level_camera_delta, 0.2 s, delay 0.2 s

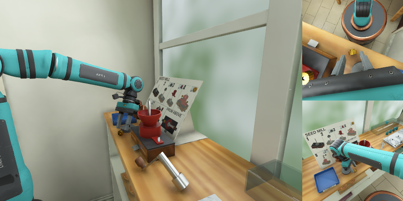R -150 294 727, -24 89 -39, -85 0 53, 43. Camera 334, -1 22 98, 100 3 0

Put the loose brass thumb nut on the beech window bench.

R494519492500500500493
